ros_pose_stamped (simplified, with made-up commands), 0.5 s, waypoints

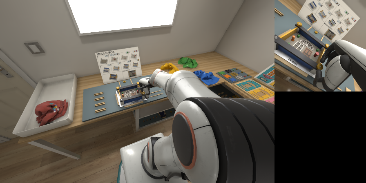R 480 -94 84, -1 -1 -100, 100 2 -1, 15, tips 24 40 155, 24 93 157, 9 62 105, -14 57 94, -30 56 85. Base. Camera 15 130 669, 64 -23 -73, -34 -94 0
pose: {position: {x: 0.4804, y: -0.0940, z: 0.0838}, orientation: {x: -0.700, y: -0.714, z: 0.005, w: 0.001}}
gripper: {position: 0.0155}
thumb: {thumb_x: 0.0242, thumb_y: 0.0404, thumb_z: 0.1546}
index: {index_x: 0.0242, index_y: 0.0929, index_z: 0.1567}
middle: {middle_x: 0.0087, middle_y: 0.0616, middle_z: 0.1050}
ring: {ring_x: -0.0139, ring_y: 0.0570, ring_z: 0.0939}
little: {little_x: -0.0305, little_y: 0.0556, little_z: 0.0848}
base: {forward: 0.0000, left: 0.0000, turn_left: 0.000}

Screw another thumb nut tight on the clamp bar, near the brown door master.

pose: {position: {x: 0.4822, y: -0.0931, z: 0.0837}, orientation: {x: -0.489, y: -0.872, z: 0.003, w: -0.003}}
gripper: {position: 0.0156}
thumb: {thumb_x: 0.0241, thumb_y: 0.0405, thumb_z: 0.1546}
index: {index_x: 0.0241, index_y: 0.0924, index_z: 0.1565}
middle: {middle_x: 0.0083, middle_y: 0.0621, middle_z: 0.1051}
little: {little_x: -0.0302, little_y: 0.0556, little_z: 0.0849}
base: {forward: -0.0001, left: 0.0000, turn_left: 0.000}
